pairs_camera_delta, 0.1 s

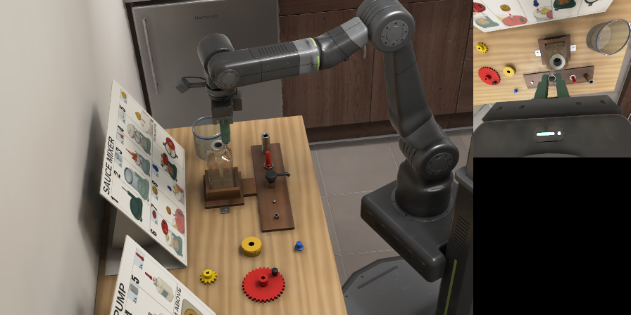R -26 -56 1702, 7 75 66, -2 -66 75, 15. Base. Camera 1278, -7 -75 -66

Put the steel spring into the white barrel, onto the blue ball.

position x=-19 y=-4 z=+13 rotation rx=+0.0 ry=-0.2 rz=+0.2 grip=-3 | base forward=+0 left=+0 turn_left=+0.0
